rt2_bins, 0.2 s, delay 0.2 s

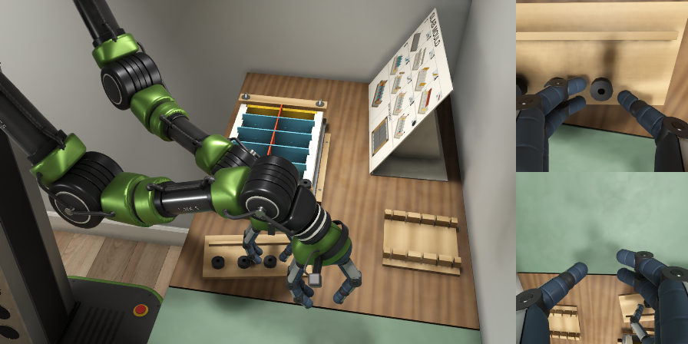R 728 -338 1050, 10 -4 -99, -99 -6 -9, 32, tips 0 -25 145, 12 24 147, -12 24 147. L 611 -132 901, -2 0 -100, 100 10 -2, 34, tips 0 26 146, 12 -25 147, -12 -25 147. Base. Camera 730 -963 1833, -13 75 -64, 99 17 0

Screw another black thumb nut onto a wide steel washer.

0 128 128 128 128 128 128 191 128 128 128 128 128 128 128 128 128 128 128 127 129 128 127 185 128 128 128 128 128 128 128 128 128 128 128 128
